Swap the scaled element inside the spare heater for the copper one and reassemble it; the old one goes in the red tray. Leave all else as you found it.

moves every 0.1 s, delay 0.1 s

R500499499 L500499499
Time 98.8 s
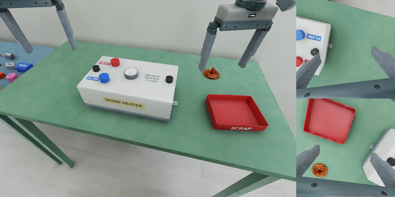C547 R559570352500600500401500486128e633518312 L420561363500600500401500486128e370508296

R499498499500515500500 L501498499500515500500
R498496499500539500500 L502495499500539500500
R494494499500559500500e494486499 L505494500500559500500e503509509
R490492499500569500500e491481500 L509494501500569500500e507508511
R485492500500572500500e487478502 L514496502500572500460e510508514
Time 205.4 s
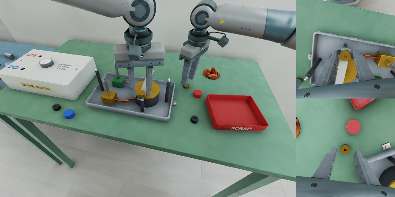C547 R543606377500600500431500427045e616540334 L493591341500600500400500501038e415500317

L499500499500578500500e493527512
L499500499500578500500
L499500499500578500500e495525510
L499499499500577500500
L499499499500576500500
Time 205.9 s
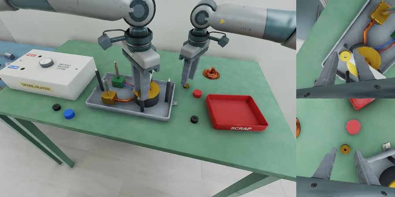C547 R543606377500600500431500427045e616540334 L493591341500600500457500590038e412511322

L499499499500575500500e497523508
L499499499500575500500
L500499499500575499500e498520506
L500499498500575499500
L500500499500575499500
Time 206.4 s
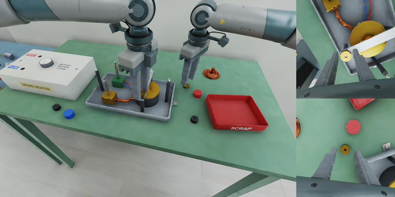C547 R543606376500600500431500427045e616540334 L493590341499600500559501580038e410520325

L499500499501575500500e498518505
L499500499501575500500
L499499499501575500500
L499499498500575500500e501519505
L499499499500575500500
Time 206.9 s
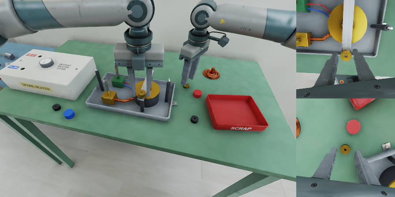C547 R543606376500600500431500427045e616540334 L493591341500600500599500486038e410527327

L499499499500575500500e502516504
L500499499500569500500
L500499499500548500500
L500499499500526500500
hold
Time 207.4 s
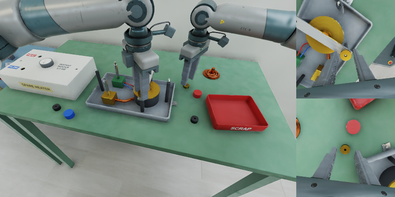C547 R543606376500600500431500427045e616541334 L493591341500600500543500410038e410534328

hold
hold
L499499499500500500462
hold
hold
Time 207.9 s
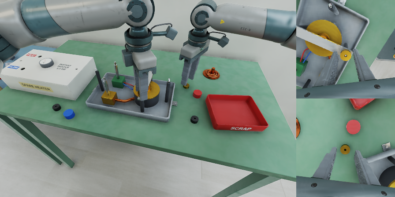C547 R543606376500600500431500427045e616541334 L493591341500600500535500406029e410534329

hold
hold
L499499499500485500500
L499499499500462500500e498492498
L499499499500441500500
L499499499500430500500
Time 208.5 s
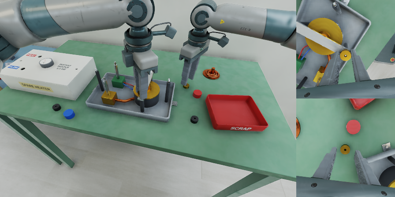C547 R543606377500600500431500427045e616541334 L493591341500600500549500413026e410533329

L499499499500426500500e499484496
L498499499500425500500
L498499499500425500500
L498499499500425500500e500485496
L498499499500425500500
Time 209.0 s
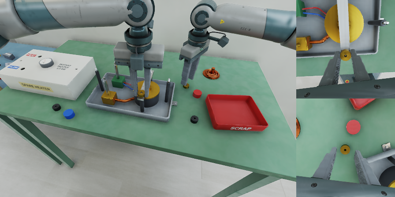C547 R542606377500600500431500427045e615541334 L493591341500600500600500497026e410527327

L498499499500425500500e502481495
L498499499500425501500
L498499499500425501500
L498499499500425501500e503480494
L498499499500425501500
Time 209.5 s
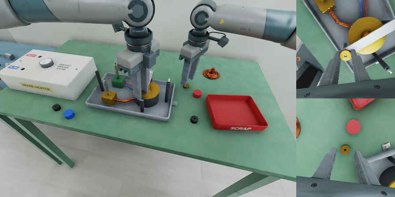C547 R542606377500600500431500427045e615541334 L494591341500600500551500586026e410519325

L498499499500425501500e505477492
L498499499500424501500
L498499499500423500500
L498499499500422500500e507476491
L498499498500421500500
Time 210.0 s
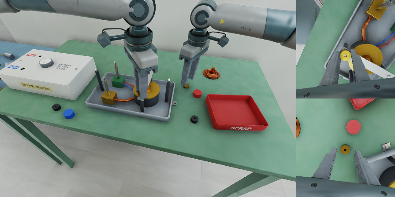C547 R542606376500600500431500427045e615540334 L494590341500600500448500586026e411510322

L498499498500421501500e511472489
L498499498500421501500
L498499498500421501500e514472487
L498499498500421500500
L499498498500422500500e517470485
